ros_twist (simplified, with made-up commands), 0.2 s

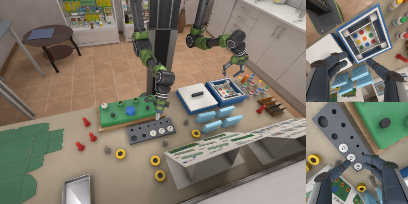R 635 -109 134, -1 -1 -100, -95 30 0, 28, tips 0 -23 145, 12 22 147, -12 22 147. L 397 390 217, 0 0 -100, 37 93 0, 44, tips 0 31 145, 12 -30 147, -12 -30 147. Base. Camera 1077 -208 814, -62 9 -78, 9 99 4

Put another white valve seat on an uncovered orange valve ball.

right_twist: {linear: {x: 0.068, y: 0.173, z: -0.022}, angular: {x: 0.01, y: -0.03, z: 0.24}}
right_gripper: {position: 0.028}
right_thumb: {thumb_x: 0.000, thumb_y: 0.000, thumb_z: 0.000}
right_index: {index_x: 0.000, index_y: 0.000, index_z: 0.000}
right_middle: {middle_x: 0.000, middle_y: 0.000, middle_z: 0.000}
left_twist: {linear: {x: 0.000, y: 0.002, z: -0.001}, angular: {x: 0.00, y: 0.00, z: 0.00}}
left_gripper: {position: 0.044}
left_thumb: {thumb_x: 0.000, thumb_y: 0.000, thumb_z: 0.000}
left_index: {index_x: 0.000, index_y: 0.000, index_z: 0.000}
left_middle: {middle_x: 0.000, middle_y: 0.000, middle_z: 0.000}
cmd_vel: {linear: {x: 0.000, y: 0.000}, angular: {z: 0.00}}
